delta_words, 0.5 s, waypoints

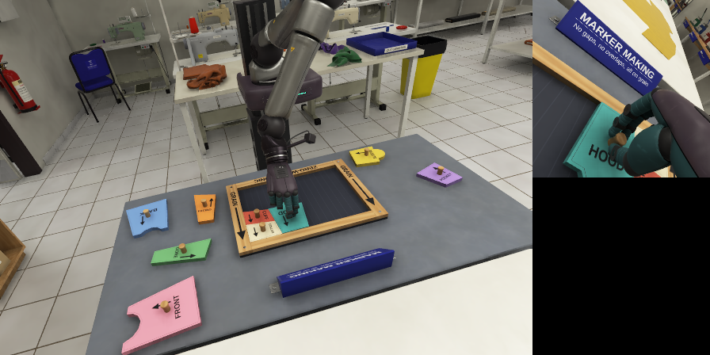R -3 551 592, -3 99 -11, 16 -11 -98, 6, tips 15 34 124, 24 55 125, 7 57 125, -10 42 57, -22 41 52. Base. Camera 1431, -7 59 81, 99 12 0

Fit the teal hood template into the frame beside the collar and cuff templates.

R near 2 tipaway 1 ccw 1 open 2t500497500i500502500m499501499r500500500l500500499 B500500500
